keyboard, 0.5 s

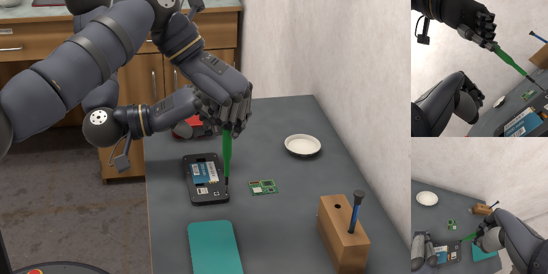R 32 464 715, 2 100 -3, 92 -3 -40, 2, tips 17 35 124, 16 58 125, 6 45 63, -10 43 56, -22 42 50. L 33 531 831, 85 49 19, -51 86 6, 0, tips 21 -44 80, 18 -48 125, 6 -43 74, -10 -40 67, -22 -39 60. Base. Camera 1489, 0 56 83, 100 1 0

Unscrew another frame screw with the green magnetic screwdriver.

R> f2 x2
